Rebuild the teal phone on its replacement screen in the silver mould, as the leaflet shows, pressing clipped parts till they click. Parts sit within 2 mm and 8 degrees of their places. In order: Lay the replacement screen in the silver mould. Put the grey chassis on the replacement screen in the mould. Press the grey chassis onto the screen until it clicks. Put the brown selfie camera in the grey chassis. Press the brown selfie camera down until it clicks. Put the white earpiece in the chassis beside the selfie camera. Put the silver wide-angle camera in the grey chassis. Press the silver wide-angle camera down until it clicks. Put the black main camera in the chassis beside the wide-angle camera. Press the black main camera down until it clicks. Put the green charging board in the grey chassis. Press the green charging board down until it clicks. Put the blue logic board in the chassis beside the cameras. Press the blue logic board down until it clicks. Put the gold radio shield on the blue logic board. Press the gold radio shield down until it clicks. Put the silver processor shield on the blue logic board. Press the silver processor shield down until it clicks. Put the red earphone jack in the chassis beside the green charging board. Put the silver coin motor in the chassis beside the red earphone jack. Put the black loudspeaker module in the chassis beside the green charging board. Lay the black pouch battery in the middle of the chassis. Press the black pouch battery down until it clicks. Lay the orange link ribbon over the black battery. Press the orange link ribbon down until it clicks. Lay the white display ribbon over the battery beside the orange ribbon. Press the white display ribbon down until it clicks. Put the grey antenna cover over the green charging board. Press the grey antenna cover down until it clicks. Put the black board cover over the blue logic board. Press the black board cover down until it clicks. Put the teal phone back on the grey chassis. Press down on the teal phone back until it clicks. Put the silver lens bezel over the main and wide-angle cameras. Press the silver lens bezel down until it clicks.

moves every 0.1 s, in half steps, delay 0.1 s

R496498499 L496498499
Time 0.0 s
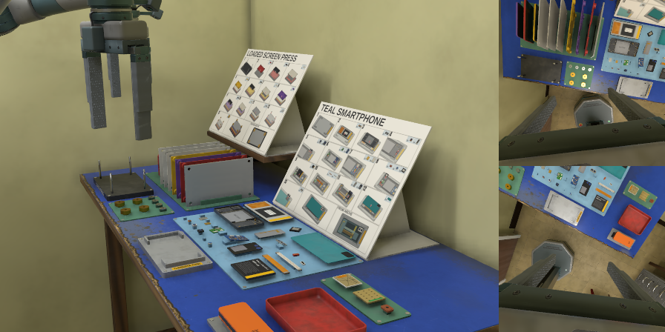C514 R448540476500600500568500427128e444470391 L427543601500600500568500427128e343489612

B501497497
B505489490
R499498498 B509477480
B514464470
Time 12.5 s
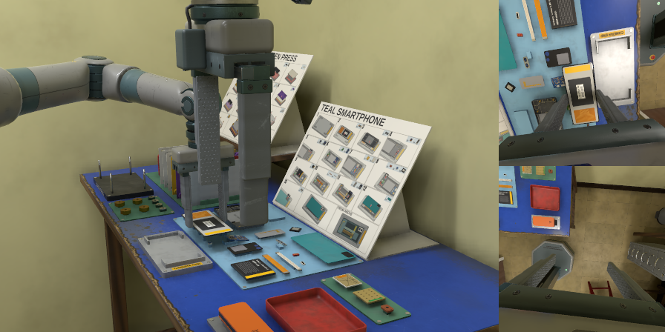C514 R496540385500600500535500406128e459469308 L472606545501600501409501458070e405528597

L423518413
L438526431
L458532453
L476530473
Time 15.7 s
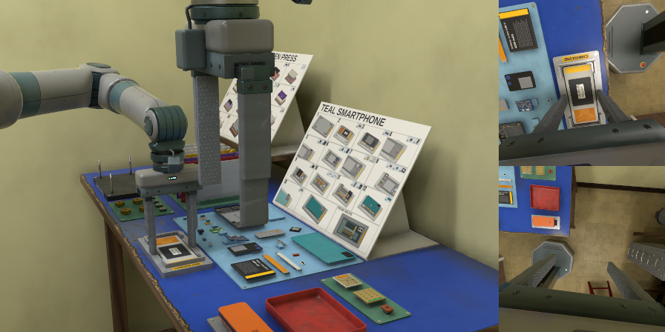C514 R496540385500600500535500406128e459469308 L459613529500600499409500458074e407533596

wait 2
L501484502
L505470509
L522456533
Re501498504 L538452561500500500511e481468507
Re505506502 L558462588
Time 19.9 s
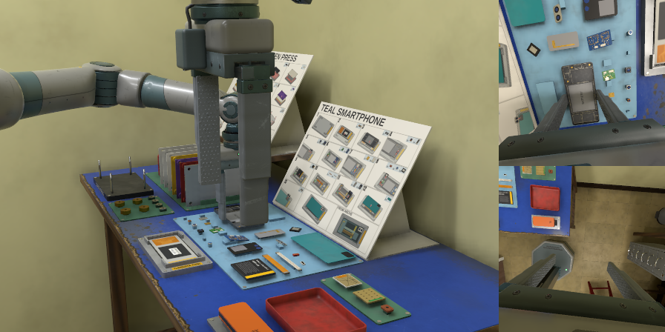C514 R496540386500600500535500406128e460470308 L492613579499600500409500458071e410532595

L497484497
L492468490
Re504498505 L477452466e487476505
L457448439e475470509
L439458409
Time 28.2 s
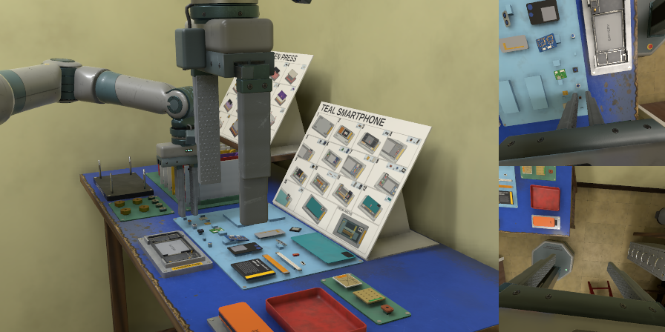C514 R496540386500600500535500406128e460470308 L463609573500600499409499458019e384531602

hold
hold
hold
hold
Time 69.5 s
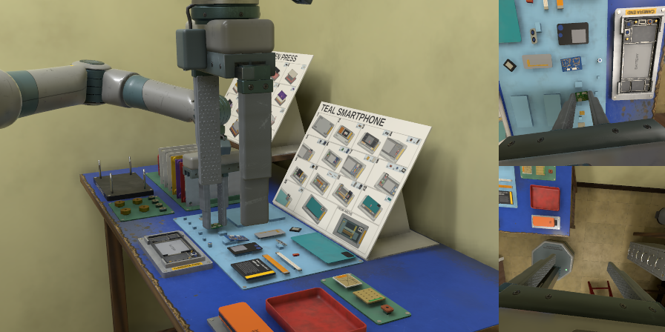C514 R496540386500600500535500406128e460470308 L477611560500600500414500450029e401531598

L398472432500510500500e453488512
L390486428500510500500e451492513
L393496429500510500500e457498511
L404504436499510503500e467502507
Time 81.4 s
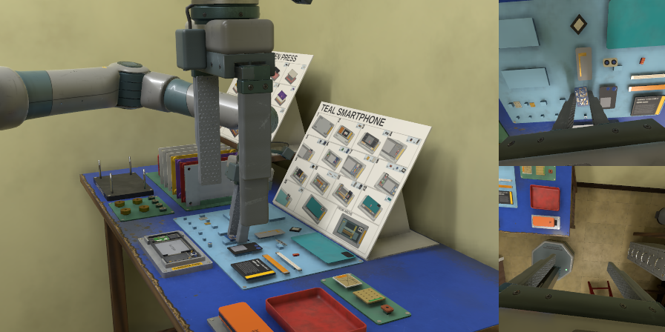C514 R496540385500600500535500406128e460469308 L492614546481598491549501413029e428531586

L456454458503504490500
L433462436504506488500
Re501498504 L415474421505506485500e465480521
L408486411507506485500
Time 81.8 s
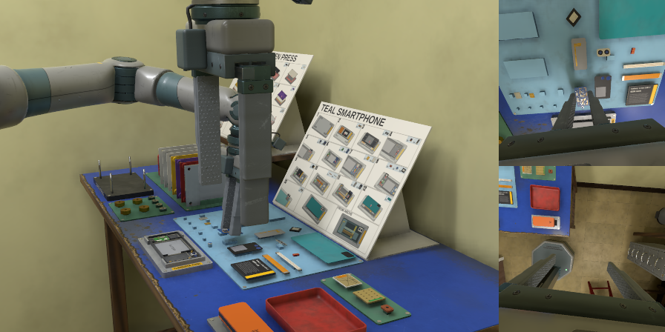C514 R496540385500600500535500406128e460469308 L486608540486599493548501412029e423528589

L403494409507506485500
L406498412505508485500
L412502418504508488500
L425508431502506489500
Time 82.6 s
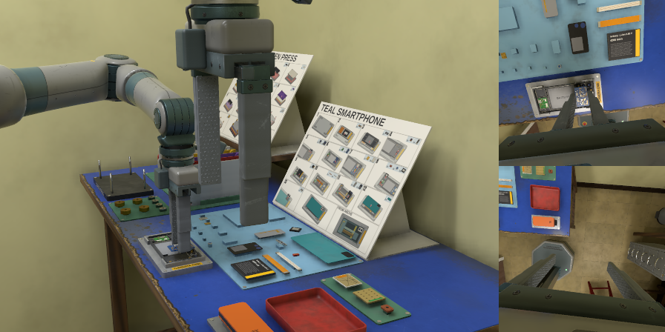C514 R496540385500600500535500406128e460469308 L463609518500600500543500410029e421528590

hold
hold
hold
hold
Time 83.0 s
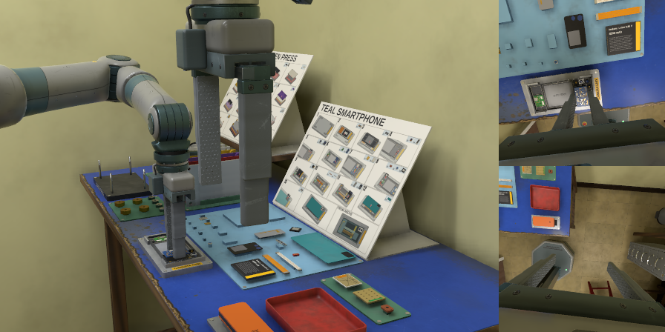C514 R496540385500600500535500406128e460469308 L462610517499600500542500409029e421528590

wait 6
L498502501
L498504501
hold
L498504501501500497500
hold
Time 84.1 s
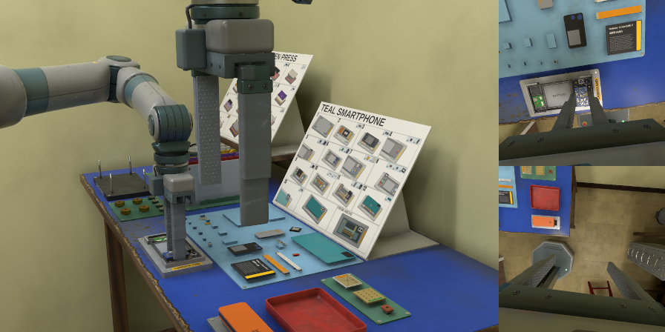C514 R496540385500600500535500406128e460469308 L462611517500600500542500409029e421529590

L497500499499500498504
hold
hold
L499498498
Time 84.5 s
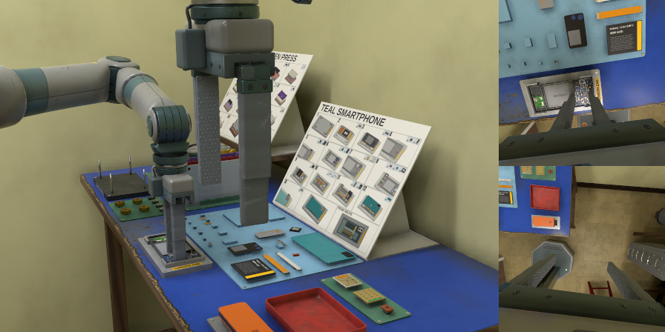C514 R496540386500600500535500406128e460469308 L462611517500600500542500409033e421529590

hold
hold
L499498498500500500500
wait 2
L499496498
L499494498
L499492498
L499494496500502500467
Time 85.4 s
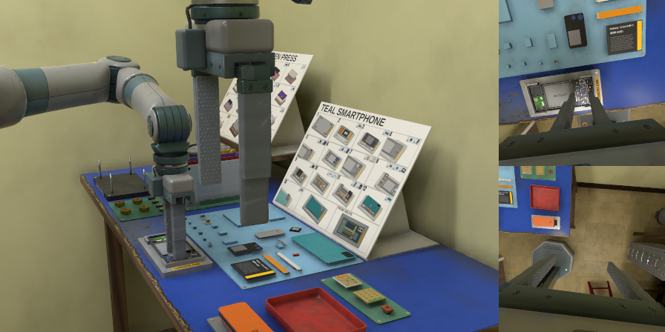C514 R496540386500600500535500406128e460469308 L462611517500600500542500409033e421529590

hold
L499500498
L500506500
L498510501
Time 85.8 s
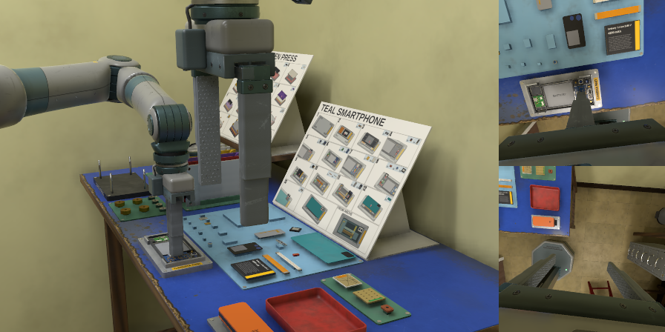C514 R496540385500600500535500406128e460469308 L463611517500600501541501409000e422529589

L498512501
L498514501
L498516501
L498518501
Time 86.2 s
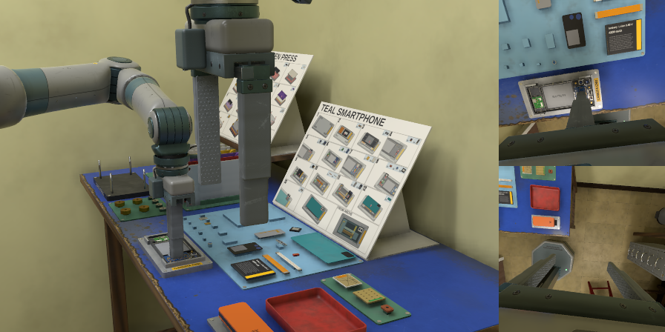C514 R496540385500600500535500406128e460469308 L463612517500600501541500409000e422530589

L498520501
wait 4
L498502501
L498488507500508500500
L506476536500532500500
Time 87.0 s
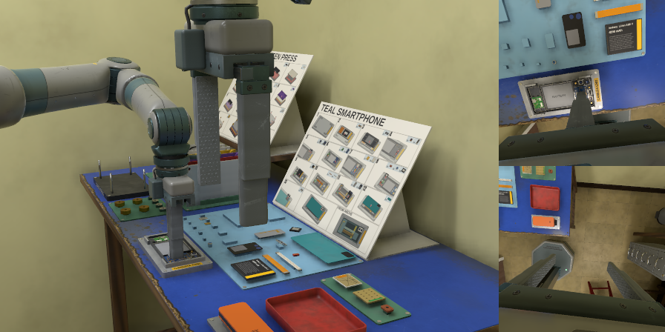C514 R496540385500600500535500406128e460469309 L463612517500600501541501409000e422530589

L514466571499558498500
L519468603499582498500
L523478626499596498527
L526488635500604500500
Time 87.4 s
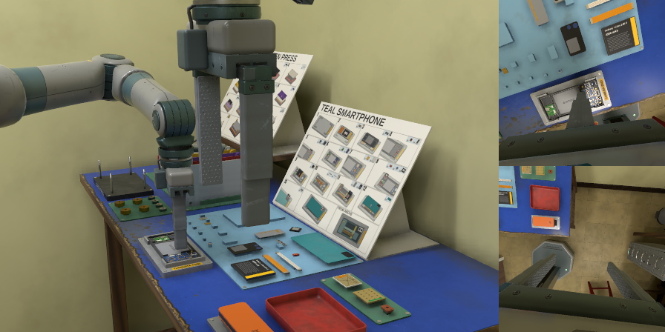C514 R496540385500600500535500406128e459469308 L465608527500600500513500401000e412527594

L528494641500606500500e426492526
L529498643500608500500e437494520
L528500641502606499500e445496517
L527500637502604499500e454500514
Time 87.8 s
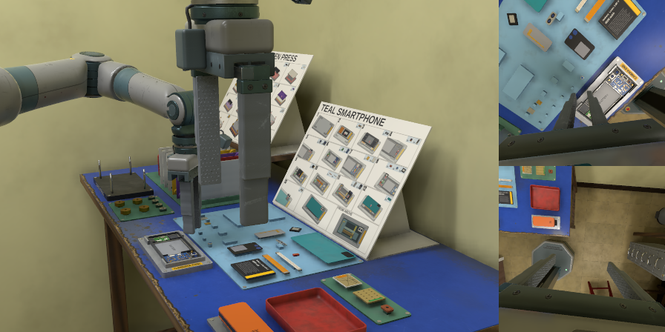C514 R496540385499600500535500406128e459470309 L469608548500600499459499409027e400526598

L524506629502600499500e467502509
L520518612502588499500
L516526590502574499500
L510532558501554497500
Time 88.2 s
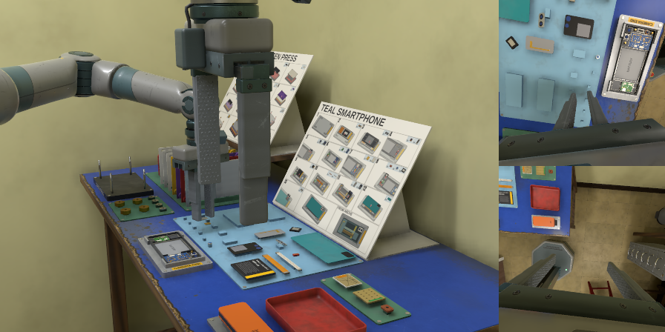C514 R496540386500600500535500406128e459470309 L473609567500600499420499440027e396527599

L505530532501536497500
L501520515
L500510506502510499500
hold
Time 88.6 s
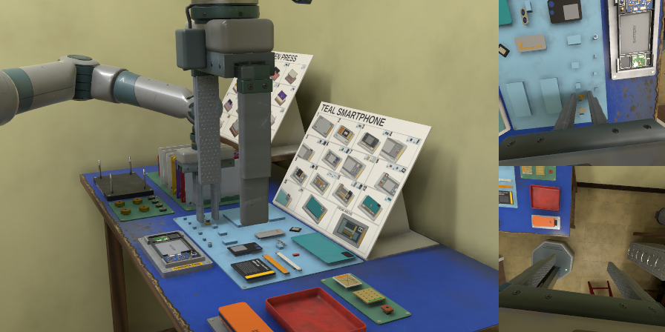C514 R496540386500600500535500406128e459470309 L474613573500600499410500457027e395529600

hold
hold
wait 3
L499498496
hold
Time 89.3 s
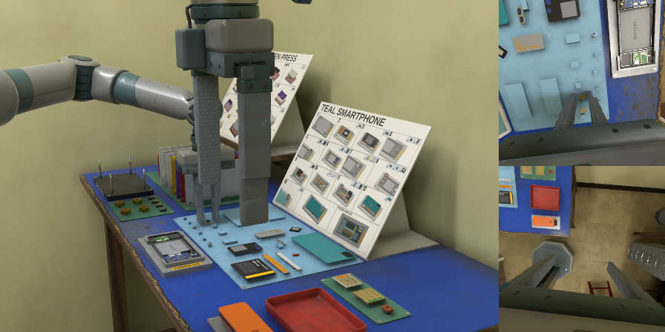C514 R496540386500600500535500406128e459470309 L474614573500600500409500458027e395529600

hold
hold
hold
L498498501500500500497
L498496501
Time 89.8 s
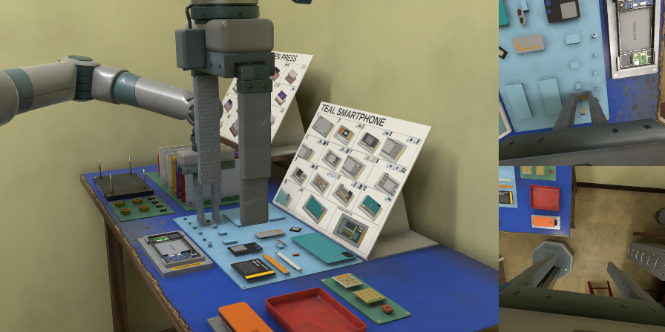C514 R496540386500600500535500406128e459470309 L474614573500600500409500458025e395529600

L498500501
L498506501500500500497
L497510499
L497510499
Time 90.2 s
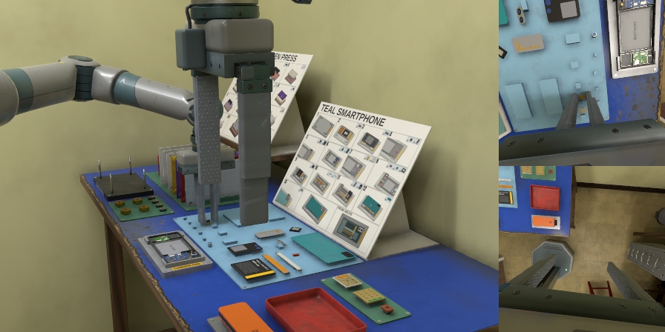C514 R496540386500600500535500406128e459470309 L474614573500600500409500458021e395529600

L497508499
hold
hold
hold
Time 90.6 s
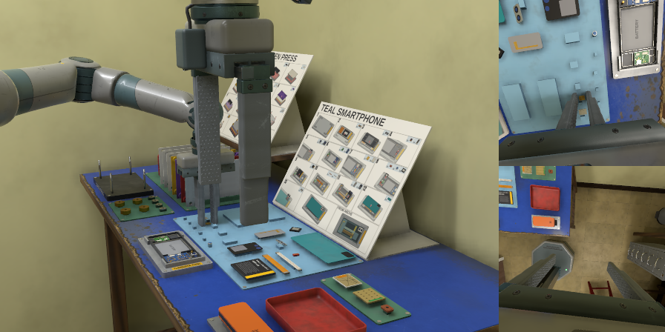C514 R496540386500600500535500406128e459470309 L474615573500600500409500458021e395530600

L499500498
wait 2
L500500500500500500497
hold
L497500499500500500497
hold
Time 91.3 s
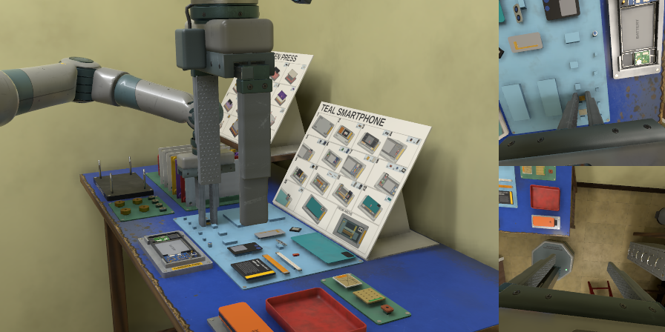C514 R496540386500600500535500406128e459470309 L474616573500600500409500458015e396530600

L497500499500500500497
hold
L497500499500500500497
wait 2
L498500501500500500496
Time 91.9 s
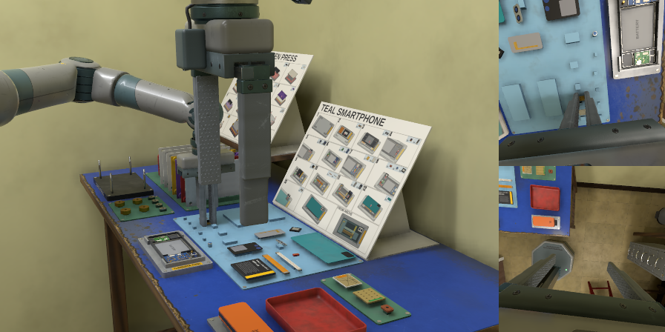C514 R496540386500600500535500406128e459470309 L474616573500600500409500458013e395530600

L498500501500500500508
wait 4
L498486501
L499472496
L494450477
L487438451
L481444420e513472495
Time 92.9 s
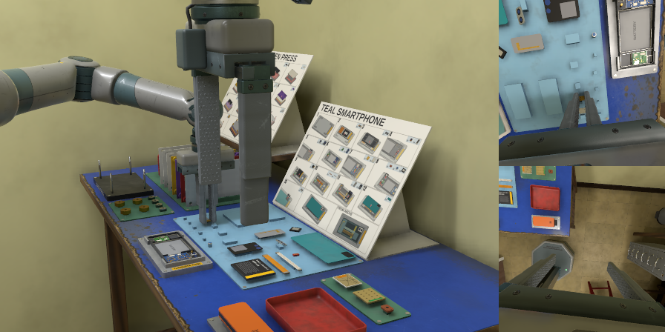C514 R496540386500600500535500406128e459470309 L474612572500600500409500458013e395528600

L474460395
L470478377
L467488370
L466494366
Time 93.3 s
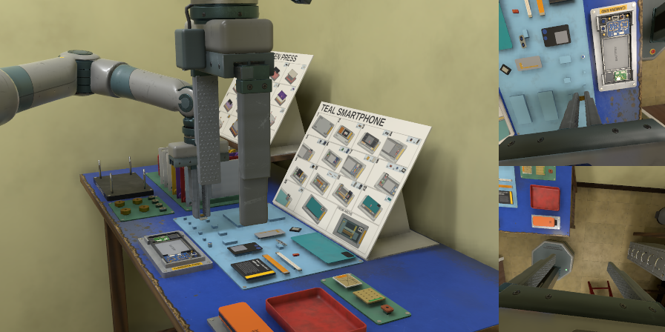C514 R496540386500600500535500406128e459470309 L471606556500600501409500458013e399525598

L466496366
L466498366
L466500366e579496470
L468504371e582496467
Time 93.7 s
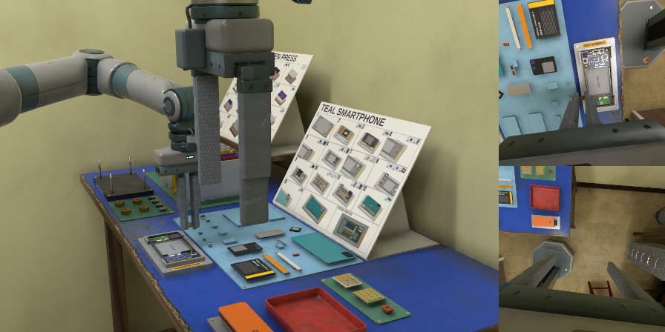C514 R496540386500600500535500406128e459470309 L466605536500600501409501458013e409525595

L469506382
L473514399
L478520419
L485524446
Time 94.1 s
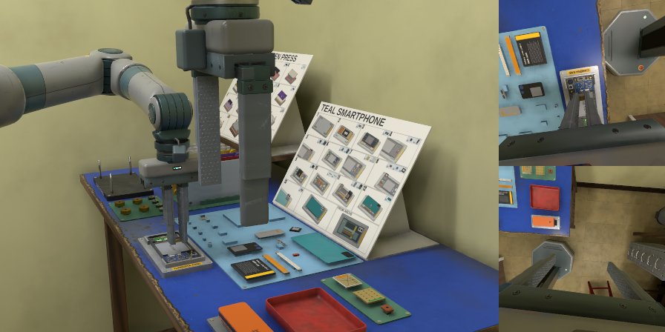C514 R496540385500600500535500406128e459470309 L462606518500600501409500458013e421525590

L491524469
hold
hold
hold
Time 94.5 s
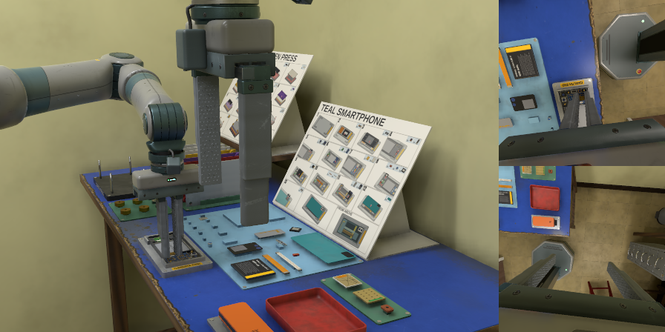C514 R496540385500600500535500406128e459470309 L461610513500600500409500458013e424527588

L497500499
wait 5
L497500503
hold
hold
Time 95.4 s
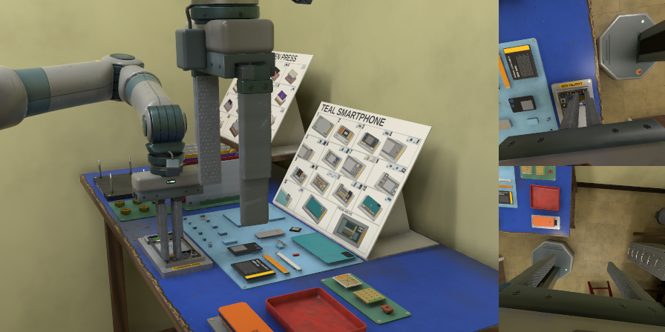C514 R496540385500600500535500406128e459470309 L460610513500600500409500458013e424528588

hold
L498498501
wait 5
L499500498
L499502498
L499504498
hold
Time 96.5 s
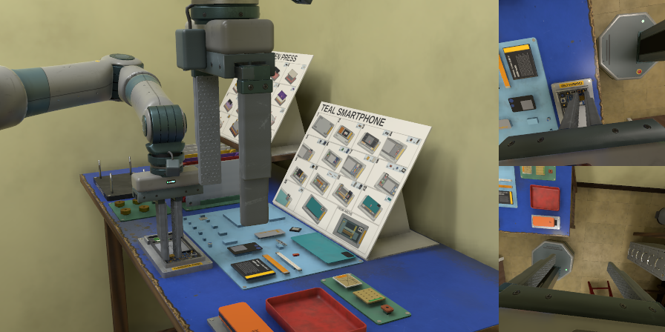C514 R496540385500600500535500406128e459470309 L460611513500600500409500458013e424528588

hold
L498500501499500498510
L498500501499500498504
L498500501500500500497
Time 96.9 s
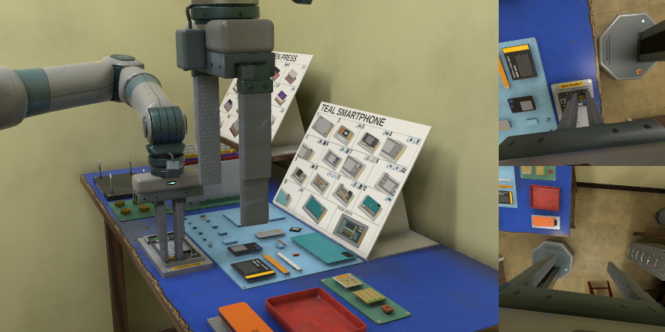C514 R496540385500600500535500406128e459470309 L461611513500600500409500458023e424528588

hold
hold
L497500499500500500497
hold
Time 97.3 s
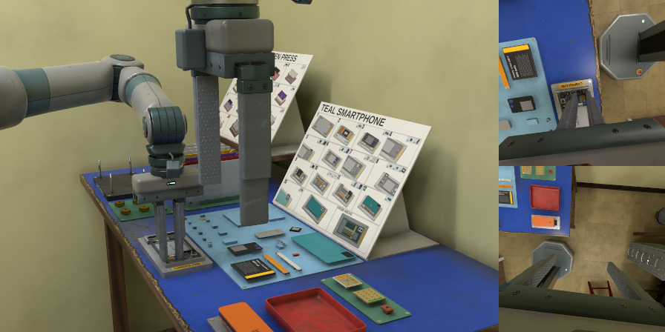C514 R496540385500600500535500406128e459470309 L461611513500600500409500458020e424528588

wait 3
L498496501
L498494501
L498494505
L494494508500500500483
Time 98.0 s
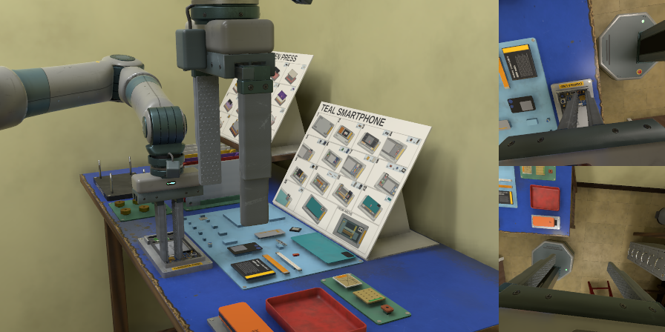C514 R496540385500600500535500406128e459470309 L460611513500600500409500458017e424528588

L494498508
L496500506
L497504503
L498508501
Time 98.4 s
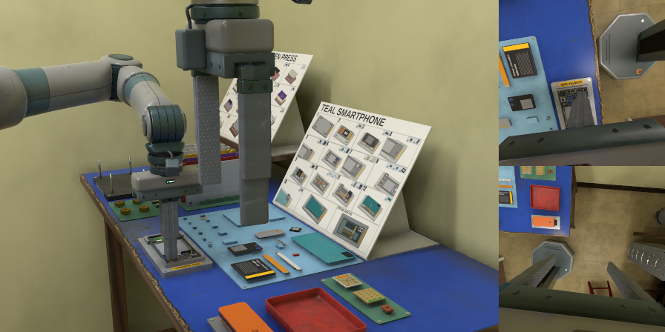C514 R496540385500600500535500406128e459470309 L460611514500600500409500458000e423528589

L498510501
L498512501
L498512501
L498514501
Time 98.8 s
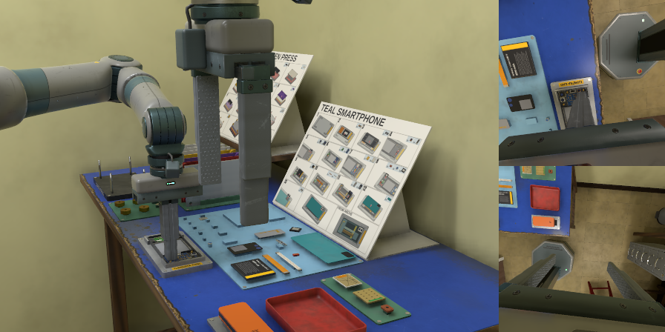C514 R496540385500600500535500406128e459470309 L460611514500600500409500458000e423529589

hold
hold
hold
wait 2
L498498501
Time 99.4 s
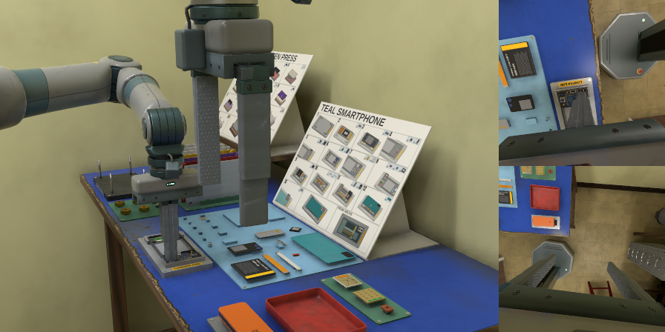C514 R496540385500600500535500406128e460470309 L460612514500600500409500458000e423529589

L498482507
L504468535
L507456569
L513462605e413476541
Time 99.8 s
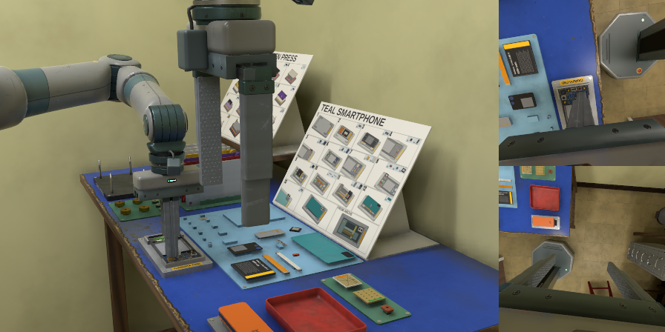C514 R496540385499600500535500406128e459470309 L461609518500600500409500458000e419527591

L517474628499500498533e401482543
L520488641
L521494645
L522498647
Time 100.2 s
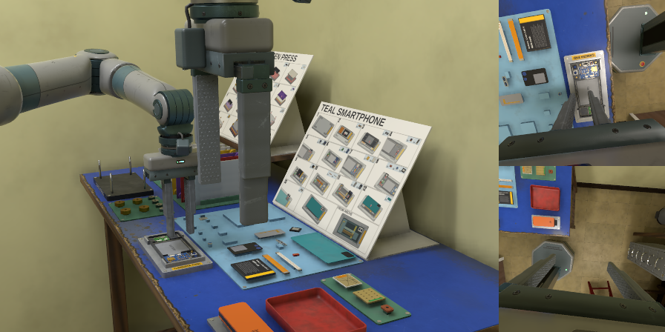C514 R496540386500600500535500406128e459469308 L464605538500600499409500458033e404525597

L520498648
L520498648
L519500646
L520504641e460500508
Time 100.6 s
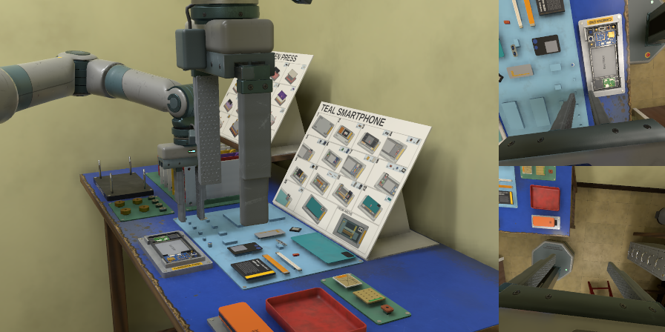C514 R496540386500600500535500406128e460469308 L467606560500600499409500458033e393526600

Re505504502 L519508633
L517518615e486504503
L513524591
L508534559
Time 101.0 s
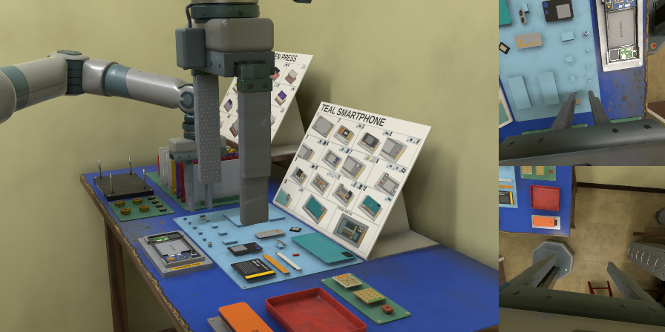C514 R496540386500600500535500406128e460470308 L470608579500600499409499458033e389526601

L504530535
L501522515
hold
hold
